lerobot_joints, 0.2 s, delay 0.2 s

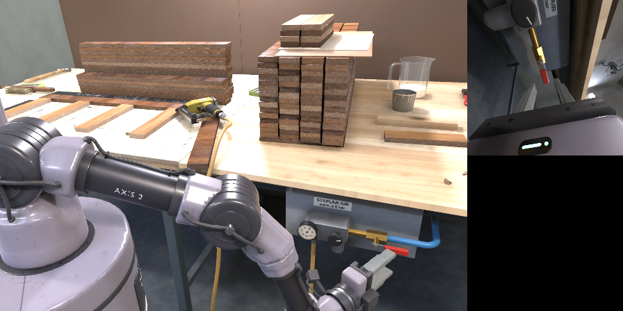R joints 24 103 58 113 91 -103, 712 -120 631, 97 25 3, -2 -4 100, 45. Torso joints 17. Camera 154 -618 1259, 32 84 -43, 92 -39 -6
{"j1.pos": 23.5, "j2.pos": 102.6, "j3.pos": 57.7, "j4.pos": 113.4, "j5.pos": 91.1, "j6.pos": -102.7, "grip.pos": 41, "t1.pos": 17.1}

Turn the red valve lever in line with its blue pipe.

{"j1.pos": 25.8, "j2.pos": 101.4, "j3.pos": 63.1, "j4.pos": 109.0, "j5.pos": 96.5, "j6.pos": -107.1, "grip.pos": 41, "t1.pos": 17.0}
